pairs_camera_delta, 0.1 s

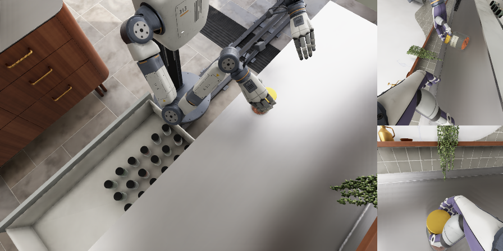R 304 -117 818, 63 13 77, 33 85 -41, 62, tips 15 9 124, 21 85 125, 4 86 125, -13 83 122, -28 89 109. L 483 -322 905, 50 67 55, 25 -72 65, 95, tips 15 8 124, 21 -100 126, 4 -103 125, -12 -102 121, -27 -100 105. Camera 1750, -4 -34 -94

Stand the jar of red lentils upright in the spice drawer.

R: position x=-2 y=+0 z=-2 grip=-17 thumb thumb_x=+3 thumb_y=+45 thumb_z=-12 index index_x=-1 index_y=-24 index_z=-3 middle middle_x=+0 middle_y=-12 middle_z=-2 ring ring_x=+0 ring_y=-2 ring_z=+0 little little_x=+0 little_y=+0 little_z=+0 | L: grip=+1 thumb thumb_x=+1 thumb_y=+0 thumb_z=+0 index index_x=-1 index_y=-2 index_z=-1 ring ring_x=+0 ring_y=+0 ring_z=+0 little little_x=+0 little_y=-2 little_z=-1
